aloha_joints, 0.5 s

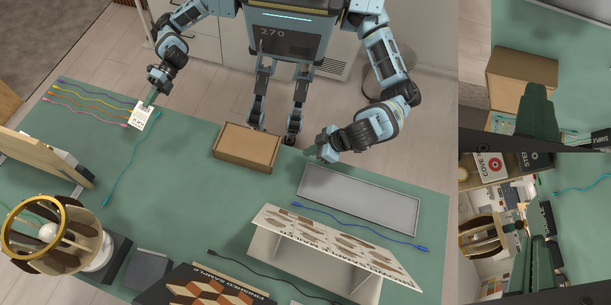R joints 23 55 -3 131 2 -63 145, 525 -422 1032, 93 -25 -27, -26 6 -96, 0. L joints 82 36 -44 86 91 -92 129, 557 173 1002, -1 -57 -82, 100 -3 1, 0. Torso joints 447. Base. Camera 1073 106 1913, -43 -18 -88, -28 96 -6
[1.436, 0.629, -0.763, 1.495, 1.586, -1.608, 2.250, 0.00, 0.398, 0.960, -0.055, 2.291, 0.039, -1.100, 2.536, 0.00, 0.447, 0.000, 0.000, 0.000]

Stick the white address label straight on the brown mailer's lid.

[1.435, 0.630, -0.763, 1.497, 1.585, -1.607, 2.251, 0.00, 0.400, 0.959, -0.056, 2.290, 0.037, -1.102, 2.536, 0.03, 0.447, -0.003, -0.001, -0.062]
